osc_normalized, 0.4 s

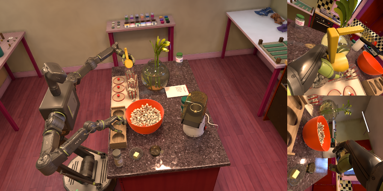R 472 -234 1168, 71 -7 -70, 34 91 25, 42, tips 15 19 124, 24 75 125, 6 76 125, -10 40 66, -21 39 59. L 484 556 1133, 11 -91 -40, -99 -14 4, 67, tips 17 -6 125, 21 -88 126, 4 -89 125, -13 -90 121, -28 -85 109. Base. Camera 671 -1177 2267, -3 75 -66, 100 -2 -7

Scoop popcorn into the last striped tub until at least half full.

[0.000, 0.000, 0.000, 0.000, 0.000, 0.000, 0.12, 0.000, 0.000, 0.000, 0.000, 0.000, 0.000, 0.000, 0.000, 0.000, 0.000, 0.000, 0.000, 0.000, 0.000, 0.000, -0.001, -0.253, 0.042, 0.401, 0.074, -0.130, -0.10, 0.000, 0.000, 0.000, 0.000, 0.000, 0.000, 0.000, 0.000, 0.000, 0.000, 0.000, 0.000, 0.000, 0.000, 0.000, 0.000, 0.000, 0.000]
